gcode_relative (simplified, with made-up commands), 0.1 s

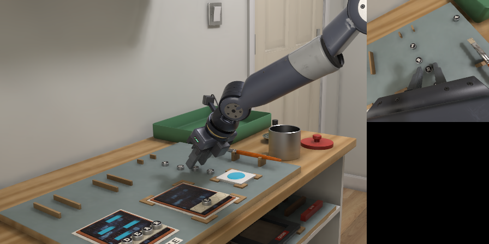R 501 -207 43, 50 -39 -78, -61 -79 0, 29. Camera 297 832 414, 21 -95 -25, -98 -21 -4

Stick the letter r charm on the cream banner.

G91 G1 X1.2 Y-1.3 Z-2.2
